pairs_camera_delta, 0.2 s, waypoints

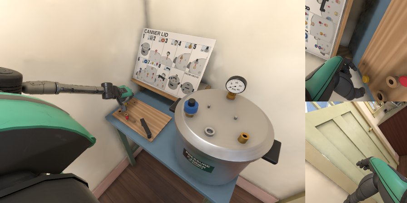R 572 283 111, 42 -52 74, 90 19 -39, 96, tips 15 -12 123, 21 106 124, 4 106 125, -13 107 122, -28 104 102. L -163 -5 812, -25 43 87, -73 51 -46, 34, tips 15 -13 124, 15 -80 126, 7 -43 74, -10 -40 66, -21 -39 59. Base. Head 38 38. Camera 606, -7 -73 -68

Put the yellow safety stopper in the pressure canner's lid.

R: position x=+0 y=+0 z=+0 | L: position x=+0 y=+5 z=+8 rotation rx=+0.0 ry=+0.0 rz=+0.0 grip=-1 thumb thumb_x=+0 thumb_y=+0 thumb_z=+0 index index_x=+0 index_y=+0 index_z=+0 middle middle_x=+0 middle_y=-1 middle_z=-1 ring ring_x=+0 ring_y=-1 ring_z=-1 little little_x=+0 little_y=+0 little_z=-1 | base forward=+0 left=+0 turn_left=+0.0
